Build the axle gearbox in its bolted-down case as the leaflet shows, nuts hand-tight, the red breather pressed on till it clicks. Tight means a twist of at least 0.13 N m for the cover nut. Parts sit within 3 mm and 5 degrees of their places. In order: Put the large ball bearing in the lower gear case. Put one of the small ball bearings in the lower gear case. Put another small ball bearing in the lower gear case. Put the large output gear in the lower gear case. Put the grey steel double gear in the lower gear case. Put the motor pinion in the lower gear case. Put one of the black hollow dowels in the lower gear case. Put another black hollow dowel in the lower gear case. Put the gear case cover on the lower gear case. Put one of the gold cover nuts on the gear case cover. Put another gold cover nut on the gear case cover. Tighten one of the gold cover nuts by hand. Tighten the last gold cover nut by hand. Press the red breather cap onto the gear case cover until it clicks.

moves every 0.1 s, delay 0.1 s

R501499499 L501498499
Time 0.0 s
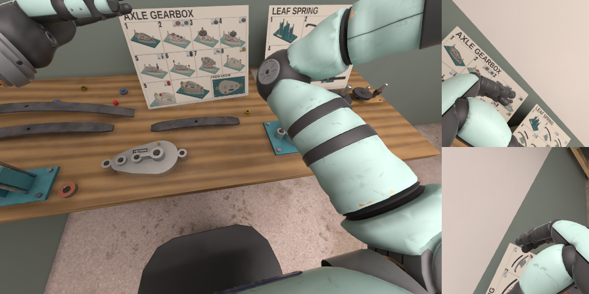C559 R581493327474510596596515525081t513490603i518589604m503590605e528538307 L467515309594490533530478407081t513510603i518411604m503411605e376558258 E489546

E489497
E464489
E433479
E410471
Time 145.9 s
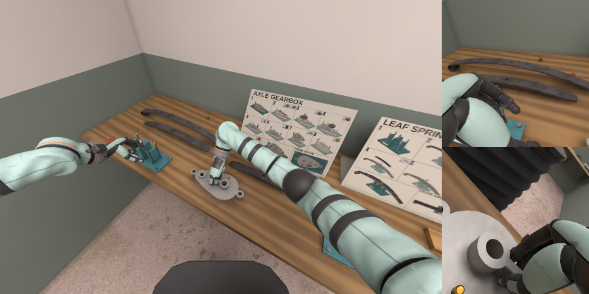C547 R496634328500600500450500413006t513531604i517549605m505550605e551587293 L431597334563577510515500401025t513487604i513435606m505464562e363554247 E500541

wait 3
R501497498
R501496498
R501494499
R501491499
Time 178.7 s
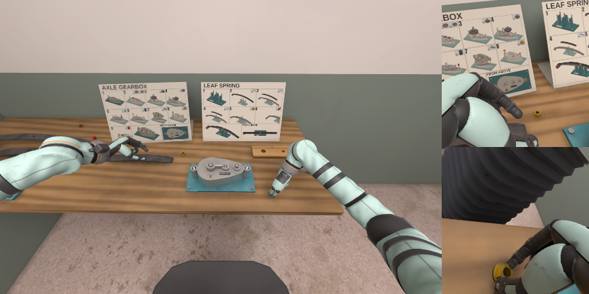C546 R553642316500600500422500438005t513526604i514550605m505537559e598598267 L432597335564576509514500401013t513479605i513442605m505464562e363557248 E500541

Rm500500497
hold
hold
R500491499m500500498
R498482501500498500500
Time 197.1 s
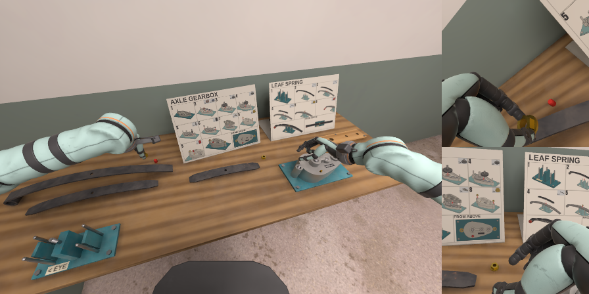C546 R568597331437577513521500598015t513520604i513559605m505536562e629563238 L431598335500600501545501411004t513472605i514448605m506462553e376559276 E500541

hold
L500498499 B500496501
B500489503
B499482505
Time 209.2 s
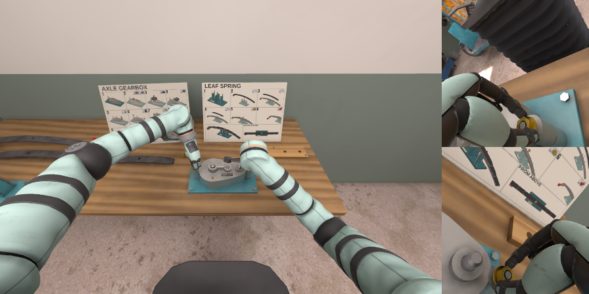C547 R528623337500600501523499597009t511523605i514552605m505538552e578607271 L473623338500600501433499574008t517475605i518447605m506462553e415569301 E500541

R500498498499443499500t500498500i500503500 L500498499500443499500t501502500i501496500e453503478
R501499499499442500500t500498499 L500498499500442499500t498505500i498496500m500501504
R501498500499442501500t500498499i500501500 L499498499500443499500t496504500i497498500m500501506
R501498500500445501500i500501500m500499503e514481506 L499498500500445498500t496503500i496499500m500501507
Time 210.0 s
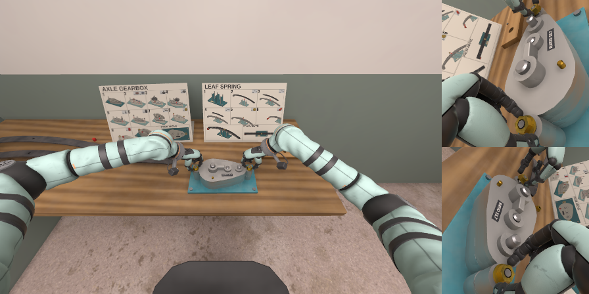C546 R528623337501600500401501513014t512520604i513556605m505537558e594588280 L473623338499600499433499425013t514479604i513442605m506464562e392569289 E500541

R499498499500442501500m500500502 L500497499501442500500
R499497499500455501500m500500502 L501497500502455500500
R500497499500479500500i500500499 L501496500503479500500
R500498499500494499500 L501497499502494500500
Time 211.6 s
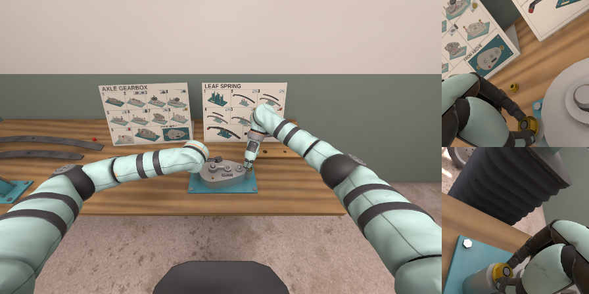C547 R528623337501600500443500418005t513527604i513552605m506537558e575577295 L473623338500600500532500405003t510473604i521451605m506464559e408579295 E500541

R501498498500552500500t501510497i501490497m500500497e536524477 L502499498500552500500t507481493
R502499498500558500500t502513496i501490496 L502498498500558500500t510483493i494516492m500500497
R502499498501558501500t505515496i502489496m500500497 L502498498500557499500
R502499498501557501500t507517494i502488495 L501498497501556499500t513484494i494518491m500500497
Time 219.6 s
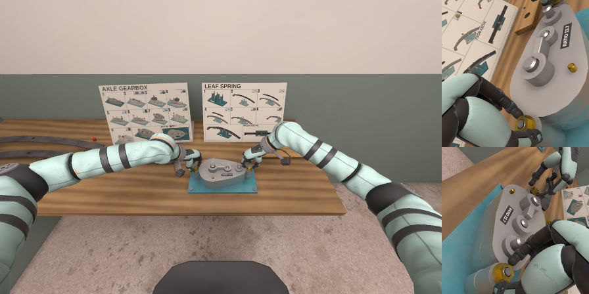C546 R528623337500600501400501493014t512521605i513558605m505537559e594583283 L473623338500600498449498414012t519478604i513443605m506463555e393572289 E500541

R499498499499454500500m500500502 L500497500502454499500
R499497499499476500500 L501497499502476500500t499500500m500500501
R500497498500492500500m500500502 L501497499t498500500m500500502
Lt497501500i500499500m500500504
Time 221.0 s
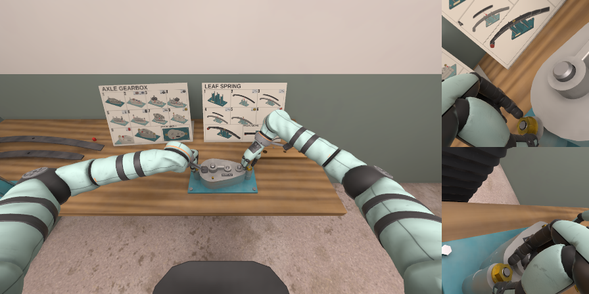C546 R528623337500600500420500440013t512522604i513557605m505537562e582578292 L473623339501600500499500400012t513478604i513444605m506463562e401577292 E500541

R499498500500465500500i500495500 L499498499500476500500i500505500
R499497500500484500500t500501500i500496500 L500498499500488500500t499497500i500504500
R500497498500493500500t500506498i501493498m500500499 L501498498500494501500t500497499i500504499
R500498498501495500500m500500498 L501498498500495501500t501490497i502510496m500500498
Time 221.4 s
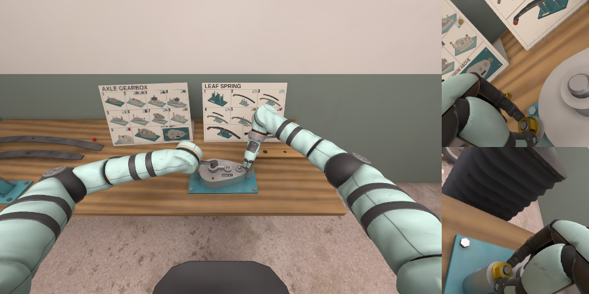C547 R528623337500600500445500416007t513525604i513553606m505537562e575575296 L473623338501600500523500403007t513475604i513448606m506463562e406579294 E500541

R500498499501495500500t501509498i501491497m500500497 L501499499500495500500t502483494i503517493m500500497
R500498499500500500500t501509498i501491497 L501499499500500500500t501482494i503519492
R500498499500522500500t501510498i501489497m500500497 L501499498500521500500t502482494m500500497e485493495
R500499499500546500500t501511497i502488497 L501499498500543500500
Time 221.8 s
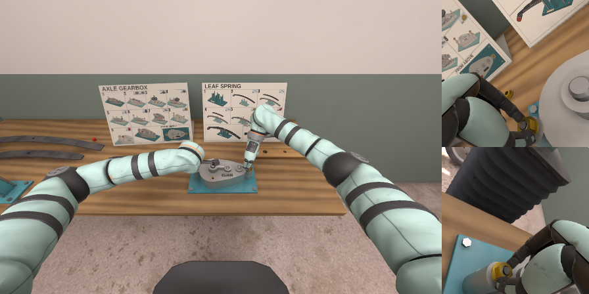C547 R527623337500600500437500422005t513527604i513551605m505537559e577576295 L473623338501600500514500401005t512474604i513450605m506463559e404578293 E500541

R501499498500556500500t501512496i502489496m500500497 L501499498500553500500m500500497
R502499498500558500500t503514495i502489496 L501499498501556500500
R502499498500559501500t506516495m500500498 L500499497501556499500
R502499498501559501500t507516495i502489496m500500498e532512472 L500499497500556499500m500500498
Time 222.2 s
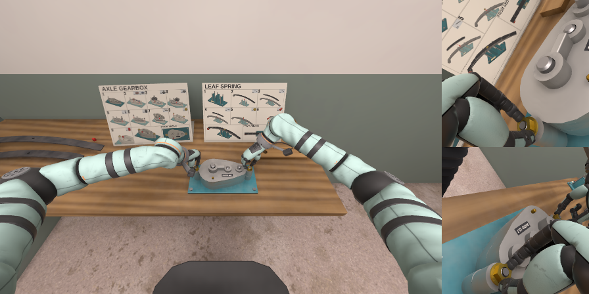C547 R528623337502600500400502498003t509527604i514549604m505537556e595582283 L473623338500600500437500422004t512473604i513449605m506463556e392571288 E500541

R501499497501557501500t508517494i502488495 L500499498500554500500
R500499497501556501500t508518494i502486495m500500498 L499499499500553500500
R499499496501557501500e503512489 L500499499500554499500m500499498
R498499496501558501500t509519493i503484494m500501499e491519495 L500499498500555499500
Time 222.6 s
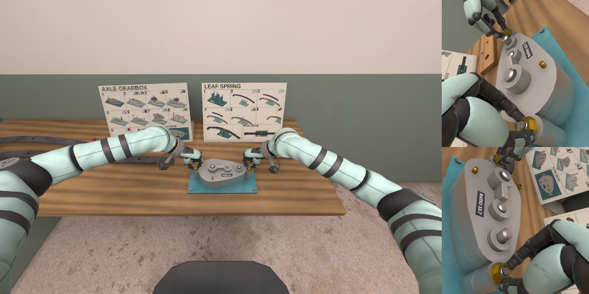C546 R528623338501600500434501575002t509528604i513549605m505537554e601585275 L473623338499600500400499493004t512473604i513450605m506463554e395568292 E500541

R497499497501558501500e478522502 L500499498500555499500
R497499497500558501500 L500499497500555500500
R496499497500558500500t506516494i500485493m500500499 L499499497501555500500
R495499497501556500500t507515495i499487494 L499498497501553501500
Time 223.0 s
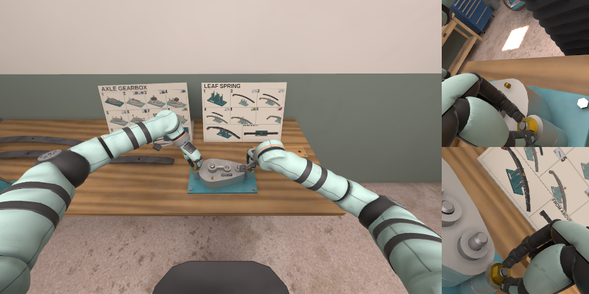C547 R529623337500600499516501599001t507529603i517548605m505538554e588595277 L473623338502600500428501570005t512474604i513450605m506462553e412569300 E500541

R495499497501536499500t507513496i499488495 L499498498500534501500
R495498498501513499500 L499498498500513501500
hold
Lt503481493i503516493
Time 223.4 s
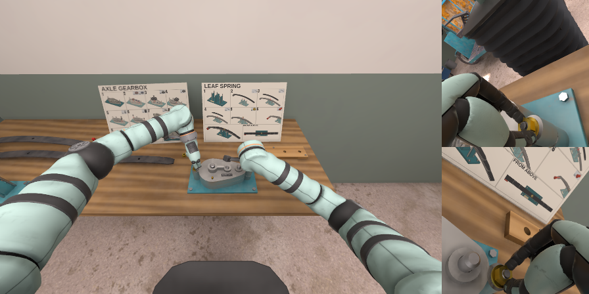C547 R528623337500600500546500589000t504530603i514548605m505538553e578600278 L473623338501600500453501588006t513475604i513451605m506462553e421568303 E500541

Ri502488495 Lt502484495i502513495
R497498498500502500500t509508498i501492497m500500502 L498499498500501501500t501494498i501505498
Rt509499500i500501499m500498504 L498499498500500501500t500501500i499500500
R496499499500482500500t508492502i499508501m500499508 L498499499500481501500t500501500i500499500
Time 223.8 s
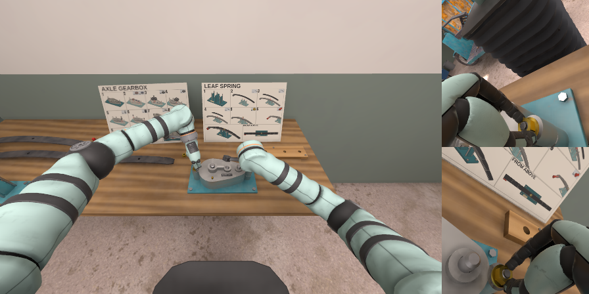C547 R528623337500600500548500588002t505529603i513549605m505537555e578601278 L473623338501600500454500589007t513476604i513450605m506462553e422568303 E500541

R496499499499457500500t508492502i499509501m500500504 L498499499500457500500t500501500i500498500
R497498499499446500500t509493501i500508501m500500502 L498498499500446500500t500502500i500498500
R499498500500443500500t506496500i500504500m500500502 L498498500500444500500t500503500i500497500
R500498500500443501500t501499500i500501500 L499499500500443499500i500497500
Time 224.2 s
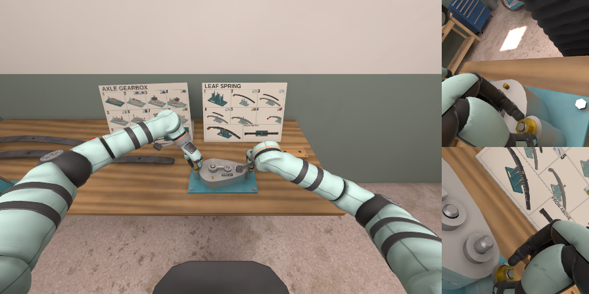C546 R528624337502600499476501597015t514520604i513559605m505536560e596590277 L474623338499600500406499535012t513478604i513446605m506462553e404570296 E500541

R501498499500443502500t499501500i500499500 L499499500501443499500t500501500e464491480
R501497500500445502500m500500502 L499498500501445499500
R501497500500447501500t499501500e498489509 L500498499500447499500
R500498500500447501500 L501499498500447499500i500501500e493510491
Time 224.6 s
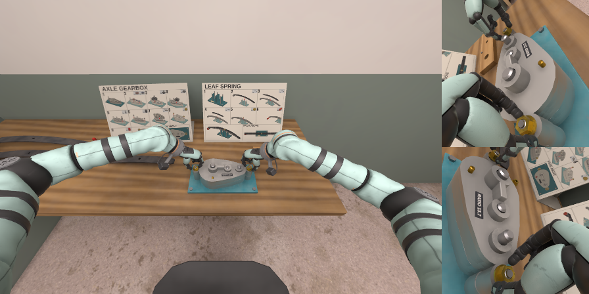C546 R528624337502600500412502548014t513521605i513558605m506536562e601582278 L473623339499600499411498454014t513480604i513444605m506462553e392565291 E500541

R499498500499445501500 L500498499501445499500
R499498499499444501500 L499498500501443499500
R499498499499444501500 L499498500502443499500i500502499
R498497499500460501500 L500497500502459500500
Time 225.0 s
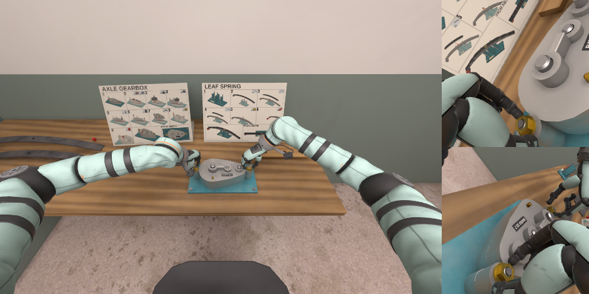C546 R528624337500600500406500467014t513521605i513558605m506536562e590579288 L473624338501600499475499403013t513479604i513445605m506462553e396574290 E500541

R499497499500483500500 L501497500502483500500
hold
R500498498500499500500 L500498498501499501500i500499501m500501502
Li500498501m500501504
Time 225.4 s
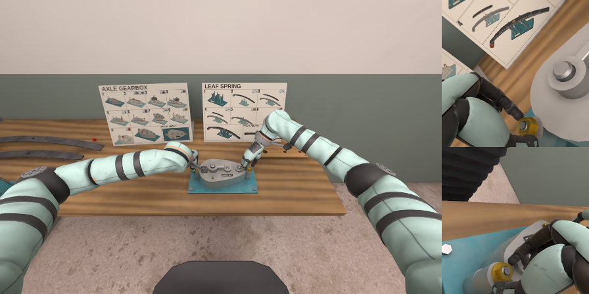C546 R528623337500600500412500452014t513521605i513558605m506536562e586578290 L473623338501600500490500401013t513479604i513445605m506462553e399576291 E500541

hold
Rt500501500i500499500 Lt500499500m499500507
R500498498500486500500t500505500i500495500 L500499499500482500500t500495500i500504500m499500506
R500498498500466500500 L499499498499458499500
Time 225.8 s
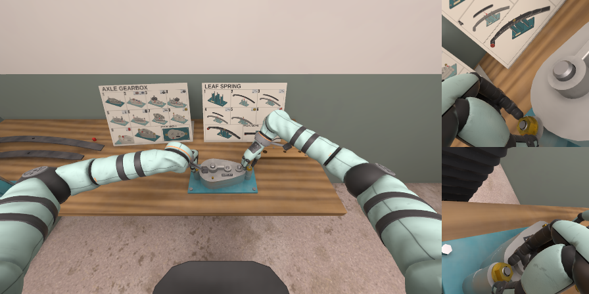C546 R528623337500600500417500445012t513522605i513557606m506536562e584577292 L473623339500600500501500400011t513478604i513445605m505463560e401577292 E500541

R500499499500468499500t500505500i500494500 L500498499500461500500t500495500i500504500m500500502
R499498499500483499500t500501500i500498500 L501498500501480501500t500496500i499500500
R499498499500492500500t500506498i501493498m500500499 L501498499501492501500t500498499i500502499
R500498498500495500500t500507497i501492497m500500498 L500498498500495501500t501490497i501509497m500500499
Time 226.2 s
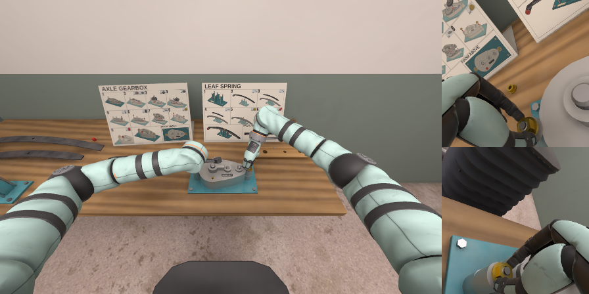C546 R527623337500600500438500421007t513525605i513552606m506536562e576574296 L473623338501600501538500407007t512475605i513447605m505464562e410580295 E500541

R500498498501495499500t500510497i501490497m500500497 L500498498500495500500t502483494i503517494m500500497
R500498499501496500500t500511497m500500497 L500498499500496500500t502481493i503519493
R500498499500514500500t501512497i502490497m500500497 L500499499500514500500m500500497
R500499499500539500500t501512497i502489496 L500499499500540500500t502481493m500500497
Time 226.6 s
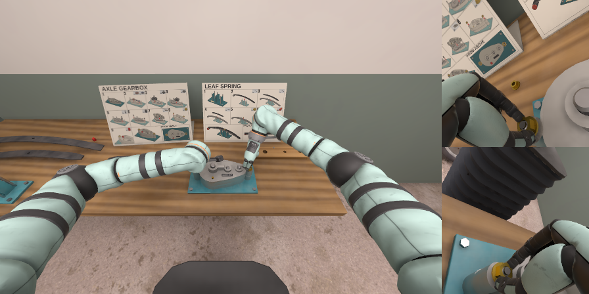C547 R527623337500600500435500424005t513526604i513551605m506536559e578575295 L473623338501600500534500406004t512474604i513450605m505463559e409580294 E500541

R500499499500553500500t501513496i502488496m500500498 L500499498500555500500
R501499499500556500500t502515495i502487495m500500498 L500499498500559500500m500500497
R501499499501556501500 L500499498500558499500
R500499499501555501500t504517495i502486495m500500498 L500499498500557499500
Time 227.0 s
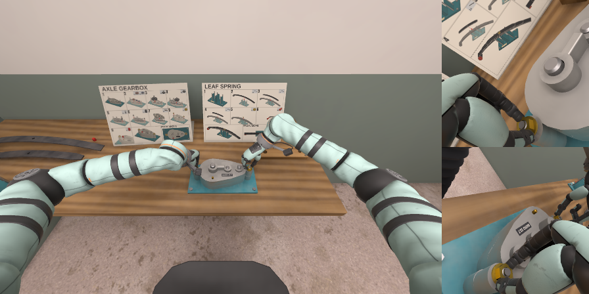C546 R528623337501600500400501496005t512526604i514550605m506536557e595580284 L473623338499600499452499412004t512473604i513449605m505463556e394573289 E500541

R500499499501554501500t504518494i502485495 L500499498501555499500t503483494m500500498
R500499499501553501500t504520493i502485494m500501498 L500499499501554499500
R500499498500553501500t504521492i503484493e506510489 L500499499500554500500
R499499498500554501500 L500499499500556500500m500499498
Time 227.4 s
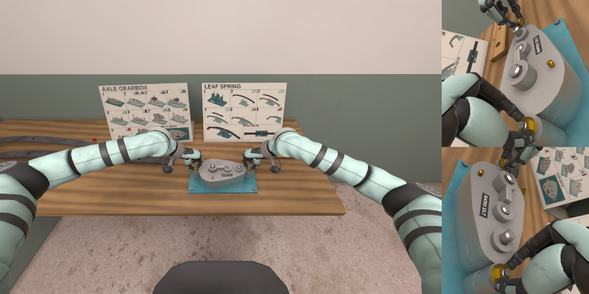C546 R528623338501600499428501570005t512526604i513550605m506537554e602582277 L473623339499600500403499476004t511473604i513449605m505463554e393568291 E500541

R499499498501556500500 L500499499500558499500
R498499498501557500500i502483493m500500499 L500499498500558499500
R498499499501557500500 L500499497500558500500
R498499499501557500500t508520493 L500499498500558501500
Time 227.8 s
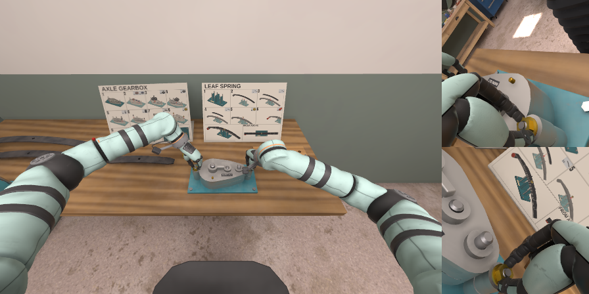C547 R528623337500600499506501600004t509527604i517549605m506537554e593590279 L473623338501600500420501560005t511474604i513450605m505462552e410570299 E500541

R498499498501546499500 L500498498500547501500
R497498499501523499500t511521493 L499498498501524501500t504481493
hold
R497498499500501499500t513521492i499484493
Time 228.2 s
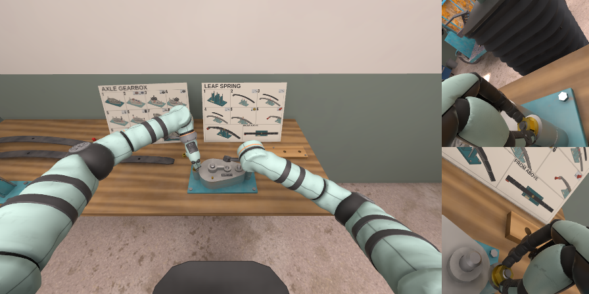C547 R528623337499600500546500589004t508527604i518549605m506537553e581596281 L473623338502600500453501588005t513474604i513450605m505462552e421569303 E500541

hold
Rt514521492i498483492
R497498500500501500500t508512497i496489495 L499499499500501501500t501489497i501509497
R497498500500503500500t500501500i497499500 L499499499500502501500t500499500i500501500
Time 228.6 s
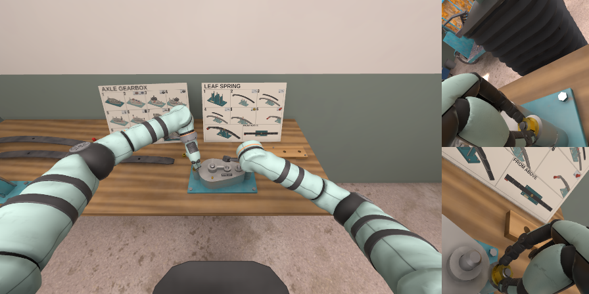C546 R528623337500600500547500588003t509527604i522547605m506537553e581596281 L473623338501600500454500589006t513475604i513450605m505462552e422568303 E500541

R497499500500493500500t499499500i497502500 L499498498500492501500t500501500i500499500
R498499500500469500500t500499500i500502500 L499499499500468501500t500501500i500499500
R498499499500450500500t502499500i501503500 L498499499500450500500t500501500i500498500
R499498498500444500500t501498499i501503500 L498498499500444500500t500502500i500498500e452504479
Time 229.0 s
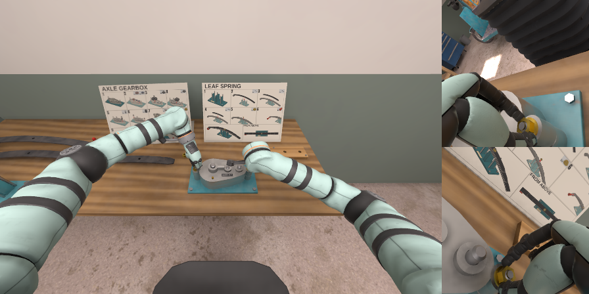C547 R528624337501600500508500600008t508524604i520550605m506537553e592590279 L474623338500600500422500563009t512477605i513448605m505462552e412570299 E500541

R500498499500443500500t503496500i498507501m500499504 L499499500500443499500t501504500i500497500
R501499500500443501500t504496500i495506501m500499506 L499499501500443499500t501503499i500497499
R501499500499444501500m500499506 L499499500500444499500
R501498500500446501500t502500500i496502500m500500505e503487505 L500498499501446499500i500499500
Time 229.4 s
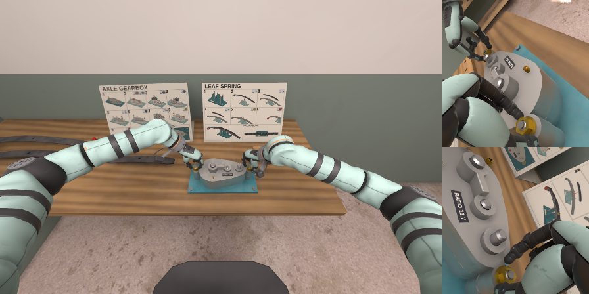C546 R528624337502600500430502571014t512520604i516557606m506536559e603580278 L473624339499600499402499482014t513480604i513444605m505462552e395568292 E500541

R500497500500448502500 L500498498501448499500t499500500m500501502
R500497500499449501500i497500499 L500498498501449499500m500501504
R500498499499448501500m499500501 L500498499501448499500m500501505
R499498498499446501500i499500500 L500498500501446499500m500500503
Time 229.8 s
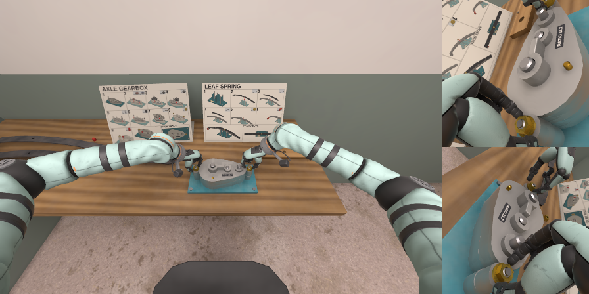C546 R528624338501600500400501501013t512521604i513557605m506536562e597578284 L473624338499600499443499418014t512480604i513444605m505463556e392568290 E500541

R498498499499448500500 L500498500501448499500
R499498499500467500500 L500497500502467500500
R499498498500488500500 L500497500502488501500
Lt501499500i500499500m500500502
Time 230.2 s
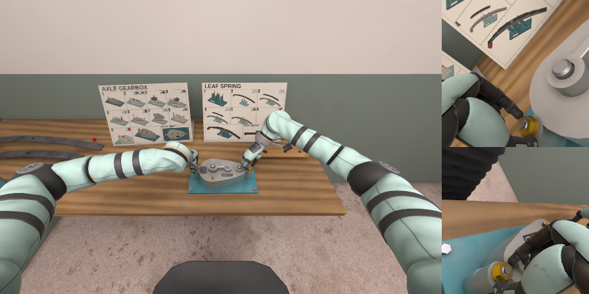C547 R527624337500600500412500453014t512521604i513558606m505536562e587576290 L473623338501600500489500401014t512480604i513444605m505463557e399573292 E500541

hold
Lm500499503
Lm500500502
R500498500500501500500t500505500i500494500 L500499499500486500500t500497500i500504500m500500503
